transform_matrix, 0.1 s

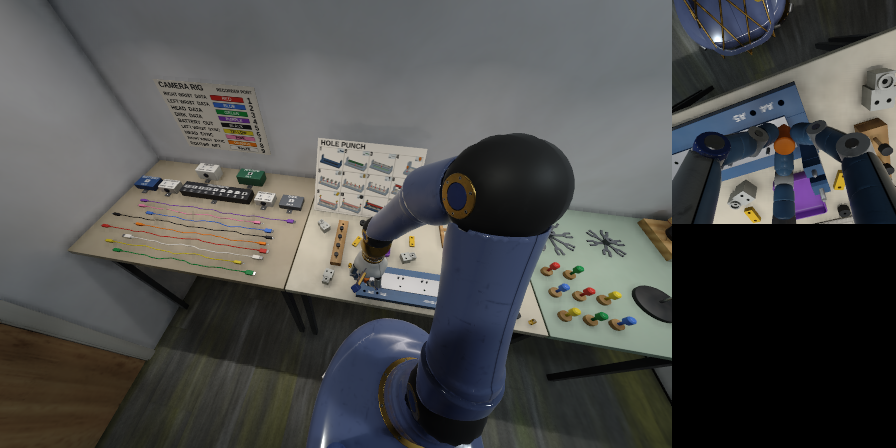R 346 128 108, 2 1 -100, 77 64 2, 14, tips 0 -14 146, 13 8 146, -14 8 146. Base. Camera 14 164 790, 61 11 -79, 18 -98 0
matrix: -0.635 0.772 0.016 0.346 0.772 0.635 0.008 0.128 -0.003 0.018 -1.000 0.108; gripper: 0.014; thumb: 0.000 -0.014 0.146; index: 0.013 0.008 0.146; middle: -0.014 0.008 0.146
base: 0.000 0.000 0.000

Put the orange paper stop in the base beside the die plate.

matrix: -0.635 0.772 0.009 0.341 0.772 0.635 -0.002 0.125 -0.007 0.006 -1.000 0.080; gripper: 0.000; thumb: 0.000 -0.006 0.142; index: 0.002 0.001 0.141; middle: -0.003 0.002 0.141
